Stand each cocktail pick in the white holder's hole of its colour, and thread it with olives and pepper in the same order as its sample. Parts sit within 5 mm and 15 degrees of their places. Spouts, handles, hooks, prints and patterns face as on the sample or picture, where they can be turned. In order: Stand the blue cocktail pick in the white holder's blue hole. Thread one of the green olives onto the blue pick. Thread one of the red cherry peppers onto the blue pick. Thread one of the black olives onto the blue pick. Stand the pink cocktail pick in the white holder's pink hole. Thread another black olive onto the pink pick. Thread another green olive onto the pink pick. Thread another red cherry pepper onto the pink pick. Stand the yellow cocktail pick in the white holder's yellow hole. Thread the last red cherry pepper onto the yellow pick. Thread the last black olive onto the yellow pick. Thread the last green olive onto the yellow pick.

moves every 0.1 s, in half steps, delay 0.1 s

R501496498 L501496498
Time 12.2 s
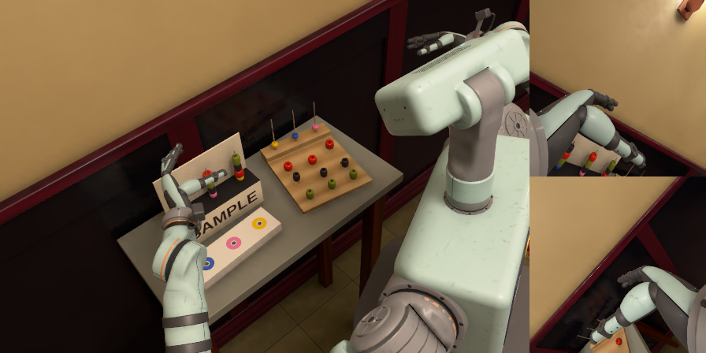C547 R566670501401514496501533594081t513490603i518589604m503590605e648703437 L447655403554504584582519447081t513510603i518411604m503411605e456696293

R501498498 L501498498
Re497500497 Le504498499
Re497500495 Le508496498
Re496498493 Le512492497
R501500498e494498491 L501500498e516490496
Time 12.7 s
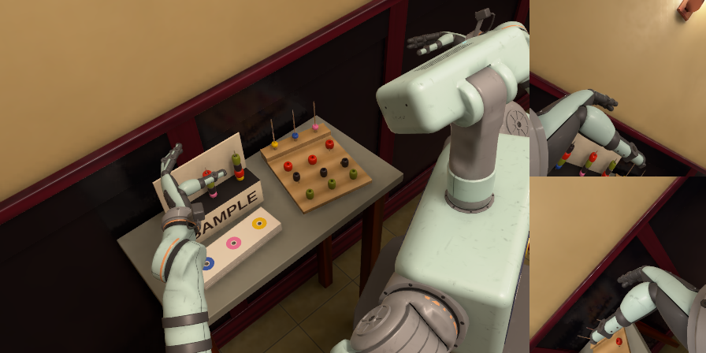C547 R566670501401514496501533594081t513490603i518589604m503590605e647703436 L447655403554504584582519447081t513510603i518411604m503411605e457695292

Re491496490 L501500498e518488496
Re490496486 Le520486497
Re488494484 Le522484497
Re488492482 Le522484499
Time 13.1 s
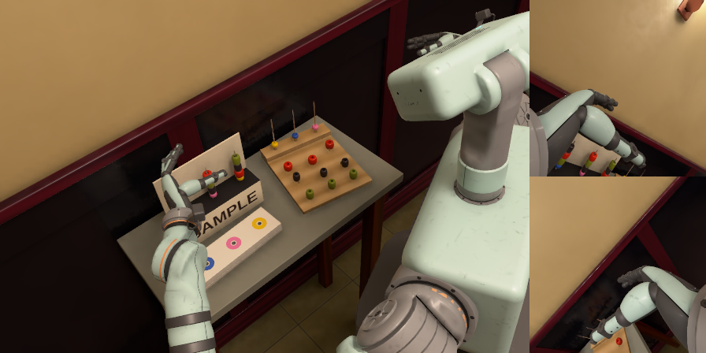C547 R565670501401513496501533594081t513490603i518589604m503590605e645702433 L447655403554504584582519447081t513510603i518411604m503411605e462692291

Re487490480 Le523484501
Re485490479 Le523484501
Re485488479 Le525484502
R502498500e485486479 Le525486502
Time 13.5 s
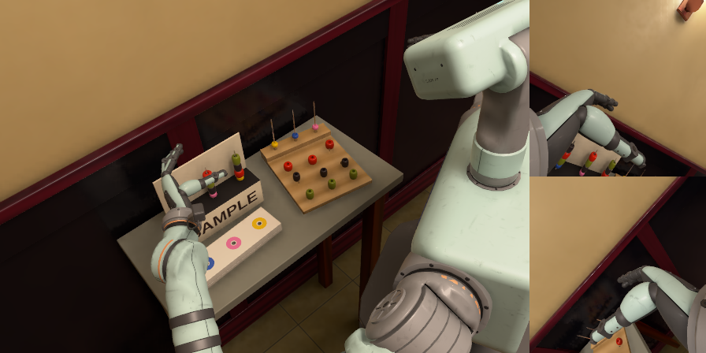C547 R566670501401513496501533594081t513490603i518589604m503590605e641700429 L447655403554504584582519447081t513510603i518411604m503411605e467688292

Re483486479 Le526486504
Re483486479 L502498500e524486505
Re485484481 Le522488505
R501496498e488486484 Le518490506
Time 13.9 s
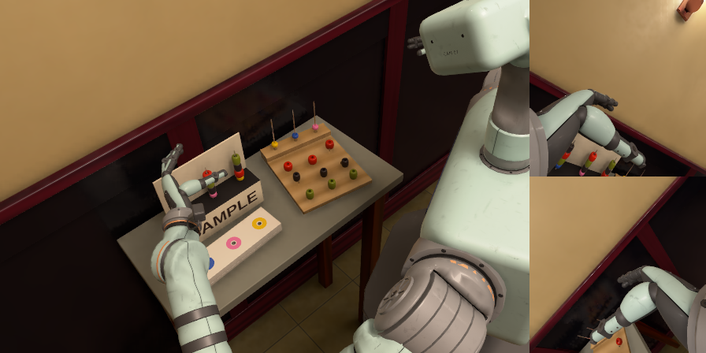C547 R566670501401513496501533594081t513490603i518589604m503590605e638697424 L448655403554504584582519447081t513510603i518411604m503411605e472685293

Re491488488 L500496498e513492503
Re494490491 Le509492502
hold
hold
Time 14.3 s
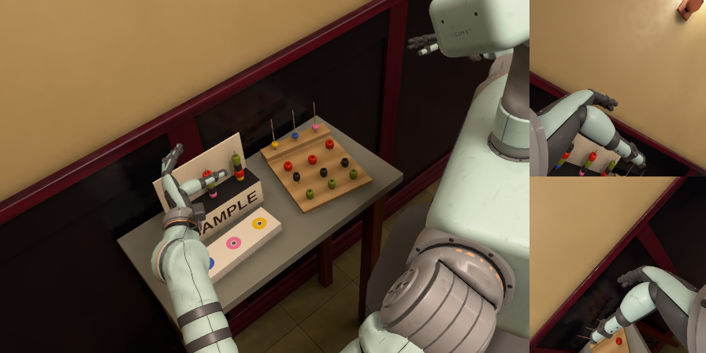C547 R566670501401514496501533594081t513490603i518589604m503590605e636695422 L447654403554504584582519447081t513510603i518411604m503411605e475684293

hold
hold
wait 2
Ri499500500m500492500
Ri497500500m500471494
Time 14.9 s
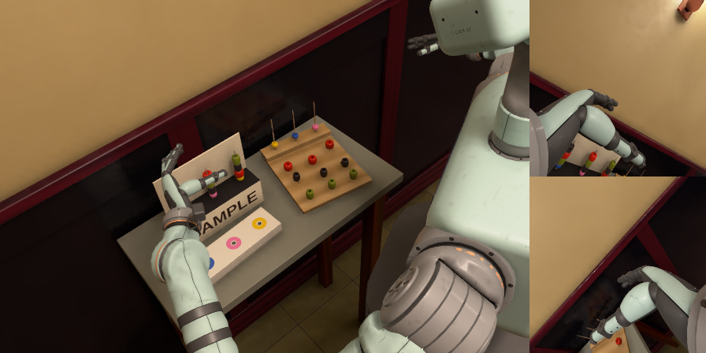C547 R566670501401514496501533594081t513490603i518589604m503589605e636695422 L447655403554504584582519447081t513510603i518411604m503411605e474684293

Ri496500500m501453476
Ri496500500m502457464
Rm502476467
hold
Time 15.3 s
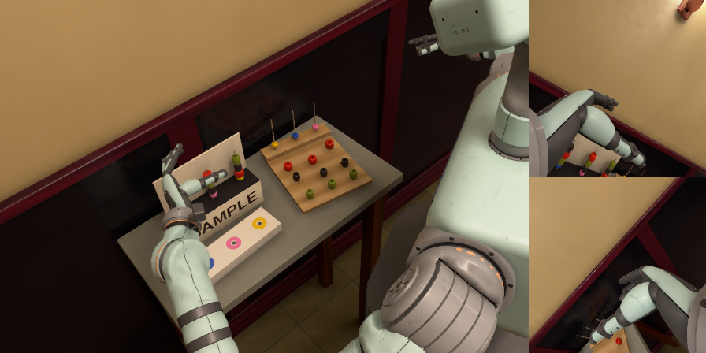C547 R566670501401514496501533594062t513490603i514589604m505540578e636695422 L447655403554504584582519447081t513510603i518411604m503411605e474684293

Rm500498492
Rm500499495
R496498499t500503501i500496501 L499492496
R483502496501502498500t500509501i500490501 L495482489
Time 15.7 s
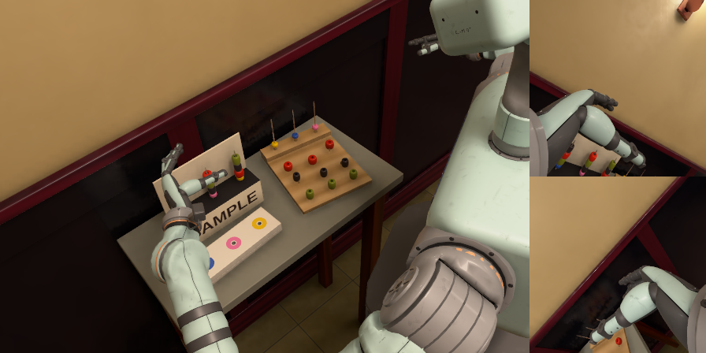C547 R566670501401514496501533594060t513489603i513587604m505536564e636695422 L447654403554504584582519447081t513510603i518411604m503411605e474684293

R465508492503502495500t500511501i500488501 L491470478
R443516487504504491500t500512500i500491499e457524502 L484454467
R424524483503506487500t500511500i500492499e437534503 L481448463
R411530482505508485500t500512500i500490500e423540504 L484456469
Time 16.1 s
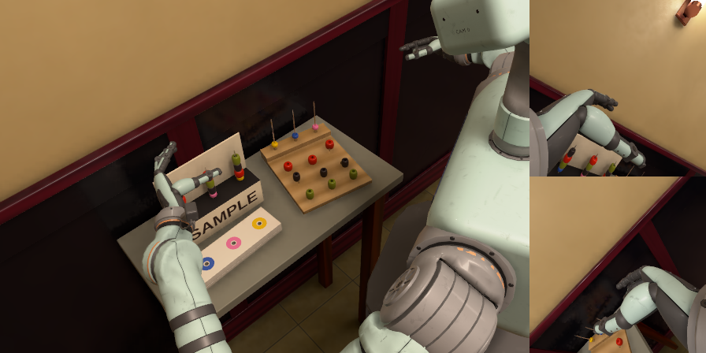C547 R556673499402519499505531595040t513502605i513574605m505536563e626700423 L445647398554504584582519447081t513510603i518411604m503411605e472678289

R407532481507510480500t500513500i500489500e432534510 L489470480
R409532481509512477500t500507500i500494500m500500499e440524516 L496484491
R411534482509512477500t500498500i500499500e447516521
R413536482509512475500t500501500i500498500e446514525 L502496500
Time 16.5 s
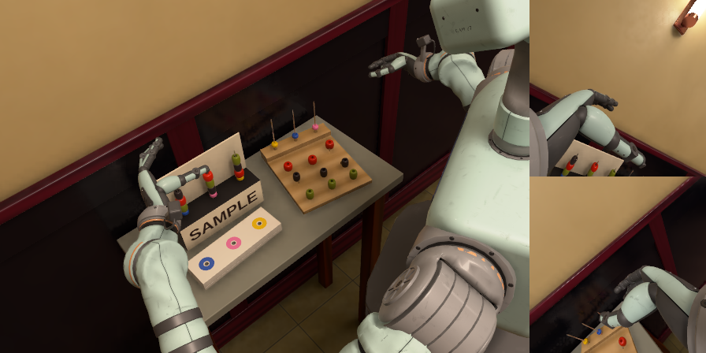C547 R535682495406533508517524596024t513514605i513564605m505536562e612707426 L442642394554504584582519447081t513510603i518411604m503411605e471676287

R416538483509512475500t500501500e443510528
R416544483509512475500t501515498i501485497m500500499e440510525
R422552484509512475500t500502500i500499500m500500501e448506523
R439566486507512478500t500501500e461504509
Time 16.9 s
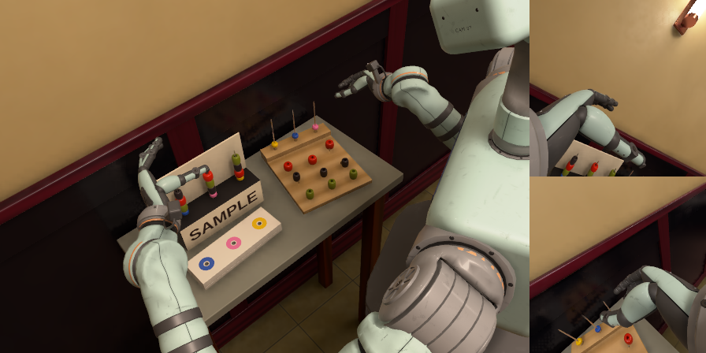C547 R516693492415549519529513595015t513519604i513556604m505536561e600709431 L442642394554504584582519447081t513510603i518411604m503411605e471676287

R455576492507510480500e474502504
R466584502506508480500e479502505
R465584510505508485500e473502508
R459574518504506489500e464500513
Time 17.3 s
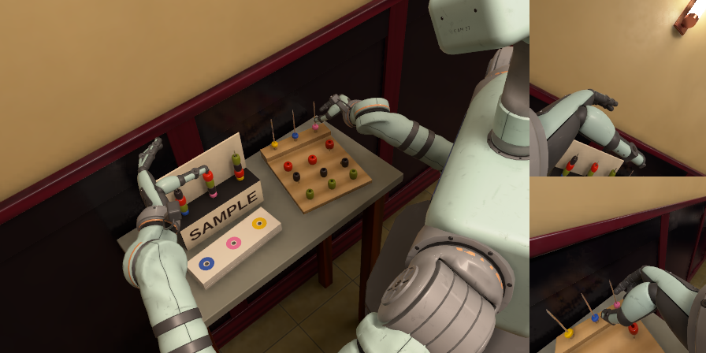C547 R505711491425560529538503592019t513517604i513562605m505536563e594709432 L442642394554504584582519447081t513510603i518411604m503411605e471676287

R456558521502502493500e459498516
R463538517e466496514
R478520509e478498511
R493506504e489498505
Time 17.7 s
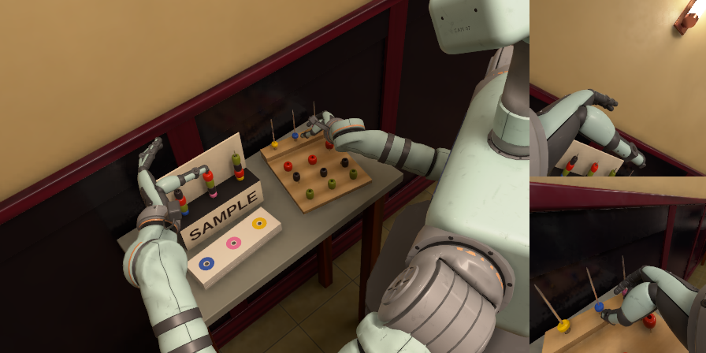C547 R496723495429563531540500592019t513517604i513562605m505536563e587709435 L442642394554504584582519447081t513510603i518411604m503411605e471676287

Re496500501
hold
hold
hold
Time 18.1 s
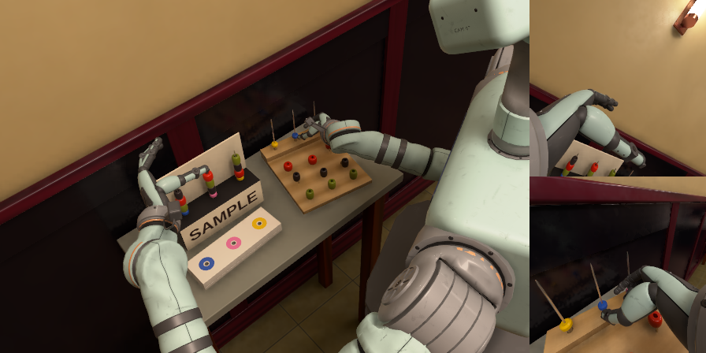C547 R496723496428563531540500592019t513517604i513562605m505536563e587709435 L442642394554504584582519447081t513510603i518411604m503411605e471676287

hold
R502496500 L504494501
hold
R504496499 L504496499
hold
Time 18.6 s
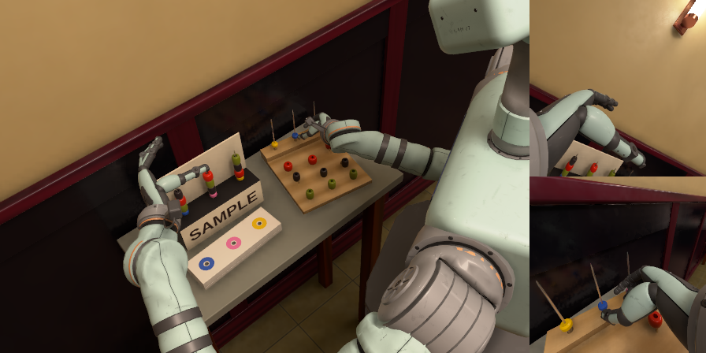C547 R496723496428563531540500592019t513517604i513562605m505536563e587709435 L443642394554504584582519447081t513510603i518411604m503411605e471676287

hold
R495506505
R488514511
R483520514
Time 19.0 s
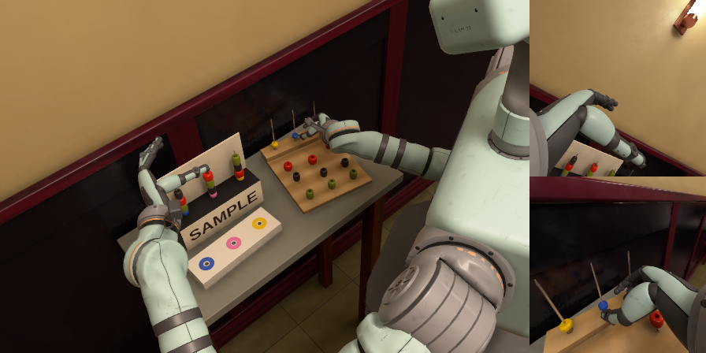C547 R494725497428563531540500592019t513517604i513562605m505536563e585708436 L443642394554504584582519447081t513510603i518411604m503411605e471676287

R479524515
R482518510
R487510505
hold
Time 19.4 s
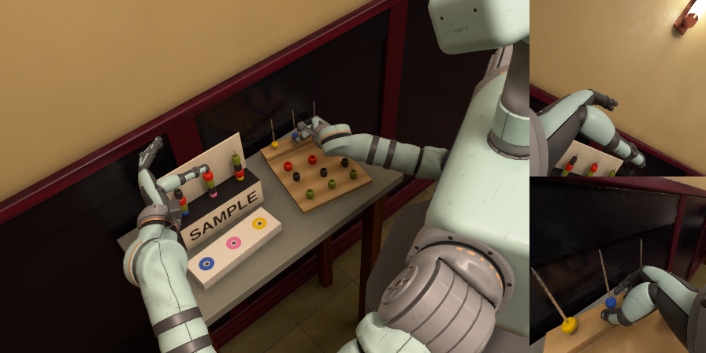C547 R490730499428563531540500592019t513517604i513562605m505536563e581708438 L443642394554504584582519447081t513510603i518411604m503411605e471676287

hold
R502498500
R502498501
Rt500503500i500497500e499498506
Rt500505500i500495500
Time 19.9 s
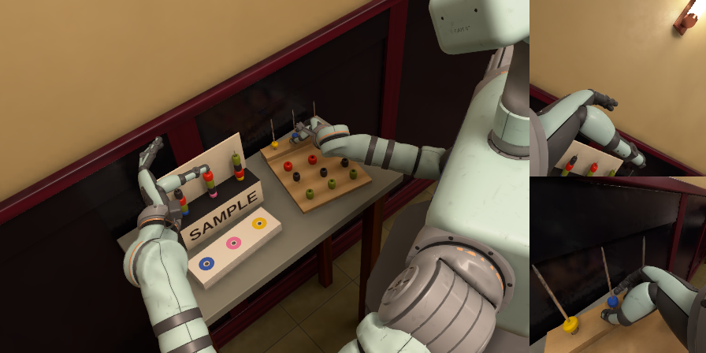C547 R490730500428563531540500592019t513517604i513561605m505536563e581708438 L443642394554504584582519447081t513510603i518411604m503411605e471676287

hold
Rt500504500i500495500
Rt500504500i500495500
Rt500504500i500495500
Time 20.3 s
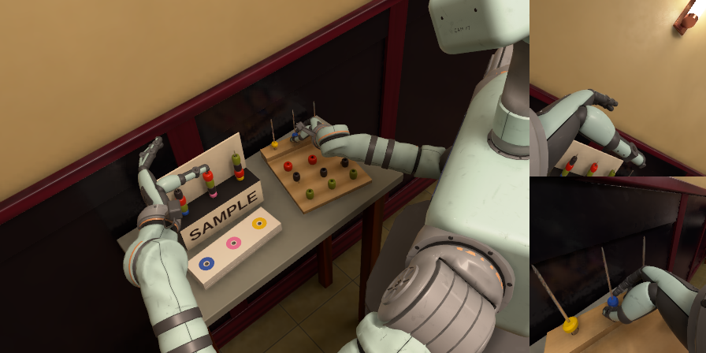C547 R490730500428563531540500592011t513523604i513555606m505536563e581707438 L443642394554504584582519447081t513510603i518411604m503411605e471676287

Rt500504500i500495500
Rt499504500i500494500
Rt500502499i500497499
Rt500508498i501492497m500500498
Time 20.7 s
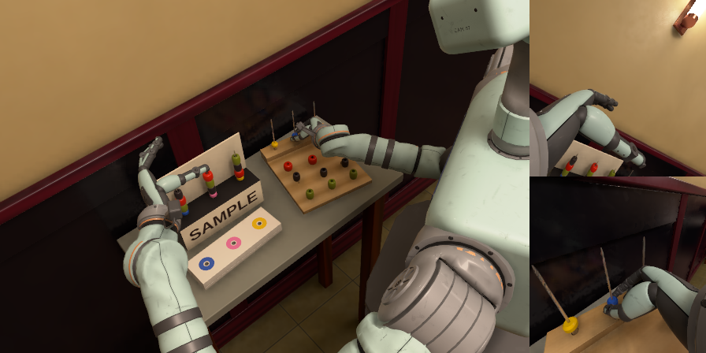C547 R490730500428563531540500592007t513525605i513552606m505536563e581707438 L443642394554504584582519447081t513510603i518411604m503411605e471676287

Rt501513496i502487495m500500497
Rt501515495i502486495
R502496500t501516495i502486495m500500497
R502486500t501513496i502488496m500500497
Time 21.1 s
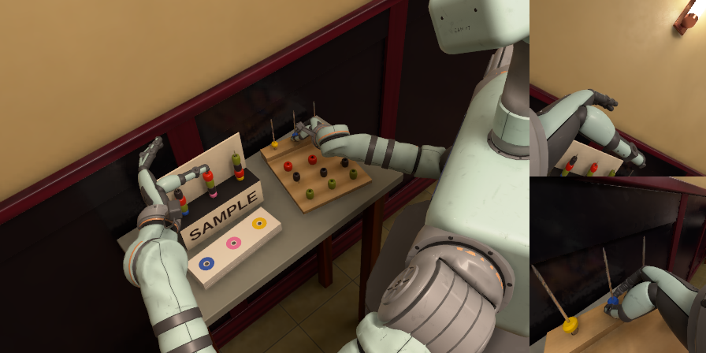C547 R490730500428563531540500592005t513526604i513551605m505536560e581707439 L443642394554504584582519447081t513510603i518411604m503411605e471676287

R501472498t501508498i501492498
R500458492t501506498i501494498m500500497
R497450480500498500500e495500497
R490454451500492500500m500500497e502500500
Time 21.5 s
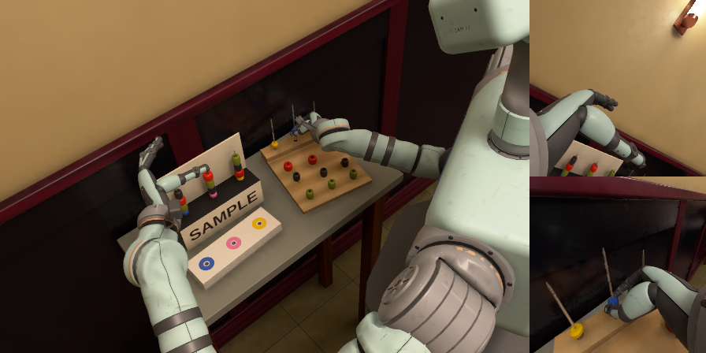C547 R489722497428563530539500592006t513525604i513551605m505537556e581708438 L443642394554504584582519447081t513510603i518411604m503411605e471676287

R483462422500486500500e507502494
R480474406500482500500t501508498i501493498m500501498e506506482
R477484403500480500500t501509498i501491498e505506476
R475490403500478500500t502511497i502490497m500501499e505502495
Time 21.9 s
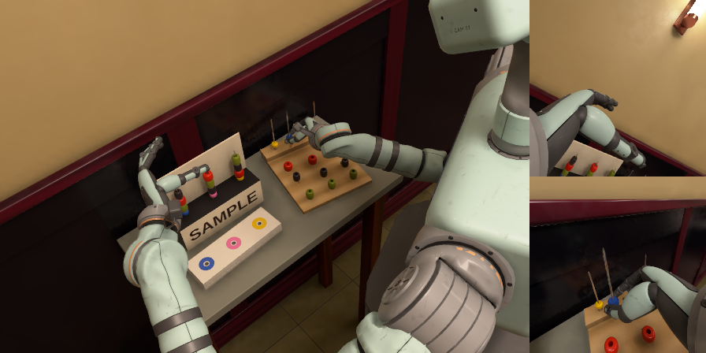C547 R485716478425563521527500596006t513526604i513552605m505537554e582709434 L443642394554504584582519447081t513510603i518411604m503411605e471676287

R473492404500476500500t502512497i502488496m500500499e500500502
R468494407500474500500t501513496i502486495m500500499e493502496
R460494409498472500500t501514496i502485495e483500490
R454492410498472500500e475498491
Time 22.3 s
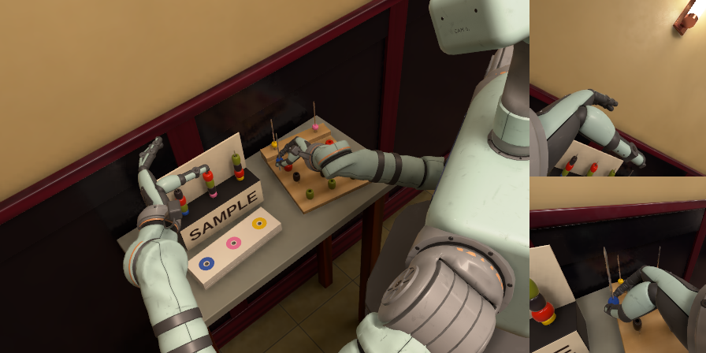C547 R477715457423563507509500600005t513526604i513551605m505538553e580709433 L443642394554504584582519447081t513510603i518411604m503411605e471676287

R452490413500472500500e470496495
R449492417500472500500e463496499
R444492419498472500500e456494498
R440490422498472500500e448490498
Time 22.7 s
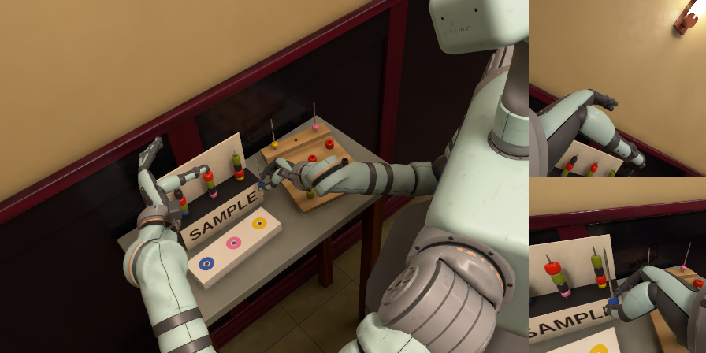C547 R465714437423563491488500599005t513526604i513551605m505538553e572708431 L443642394554504584582519447081t513510603i518411604m503411605e471676287

R437490425500472500500e444486499
R435492427500474502500e442482497
R435492427498476500500e439478494
R435494427498478500500e436476491
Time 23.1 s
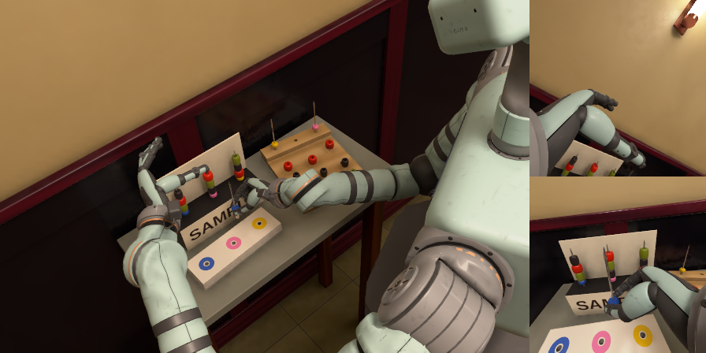C547 R450713420426563476469500595005t513526604i513551605m505538553e558704430 L442642394554504584582519447081t513510603i518411604m503411605e471676287

R435500427500480500500e435474487
R439510432500482500500e437470486
R447518443498486500500e442464499
R471526466498492500500e463474507
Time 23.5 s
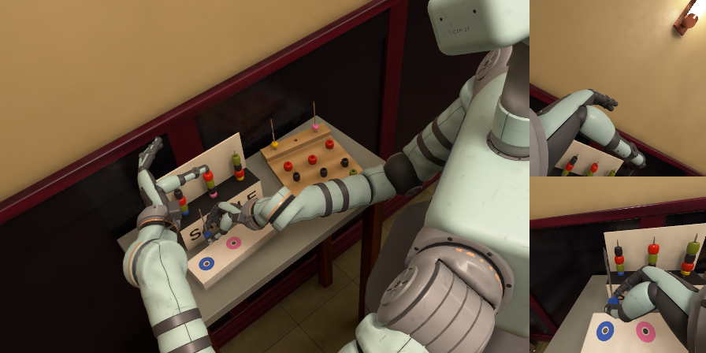C547 R436715404430563467457500590005t513526604i513551605m505538553e545697428 L442642394554504584582519447081t513510603i518411604m503411605e471676287

R491528490
R500516502
Rt502510497i502490496
R504498501500498500500t501506499i501494498
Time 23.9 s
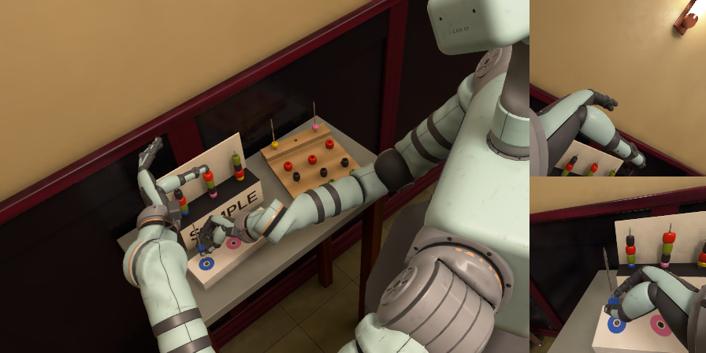C547 R435720403430563465456500590006t513526604i513551605m505538553e543696428 L443642394554504584582519447081t513510603i518411604m503411605e471676287

hold
Rm500500501
R502498501t501507498
R502508501
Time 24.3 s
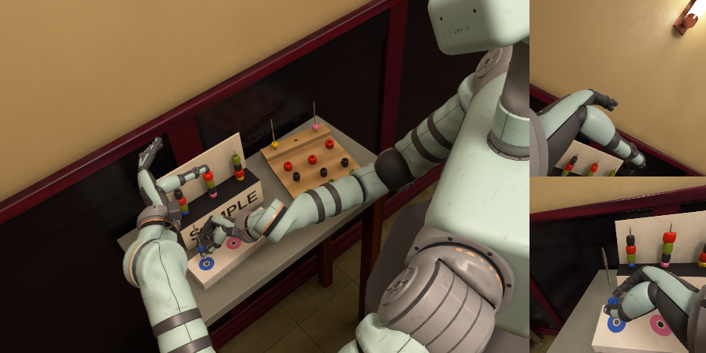C547 R435720402431563465455500589006t513525605i513551605m505538554e543696428 L442642394554504584582519447081t513510603i518411604m503411605e471676287

R502520501
R502522500
R502518500
R502514501
